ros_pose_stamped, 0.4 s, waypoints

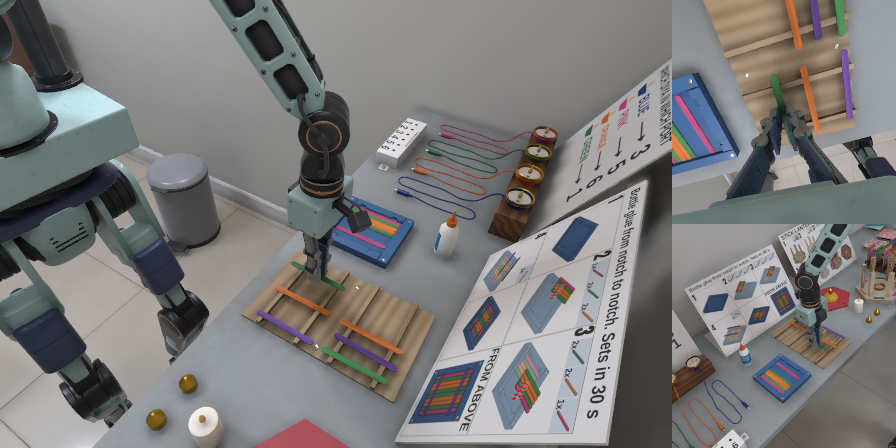R 469 228 55, 0 -5 -100, 11 -99 5, 10. Base. Camera 762 -125 606, -42 58 -69, 79 61 3
pose: {position: {x: 0.4692, y: 0.2279, z: 0.0546}, orientation: {x: 0.998, y: 0.055, z: -0.002, w: 0.025}}
gripper: {position: 0.0095}
base: {forward: 0.0000, left: 0.0000, turn_left: 0.000}

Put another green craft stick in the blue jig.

pose: {position: {x: 0.4632, y: 0.3266, z: 0.0522}, orientation: {x: 0.997, y: 0.060, z: 0.005, w: 0.043}}
gripper: {position: 0.0079}
base: {forward: 0.0000, left: -0.0001, turn_left: 0.000}
